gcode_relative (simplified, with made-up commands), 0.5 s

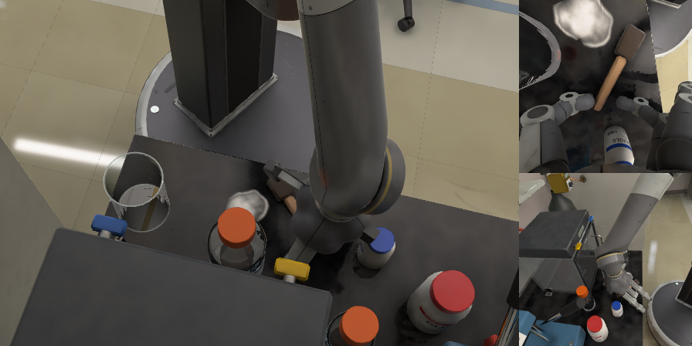R 406 -298 6, -9 4 -99, -14 99 5, 34, tips 0 -30 157, 30 121 160, 0 27 159, -30 121 160. Camera 547 -603 920, -27 31 -91, 72 70 3

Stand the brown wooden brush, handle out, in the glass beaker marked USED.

G91 G1 X6.6 Y9.6 Z0.0 A0.3 B-4.3 C-4.0 S31.9
M100 (index) 0.0 4.1 -3.5
M100 (middle) 0.0 -0.9 -0.3
M100 (ring) 0.0 4.0 -3.5
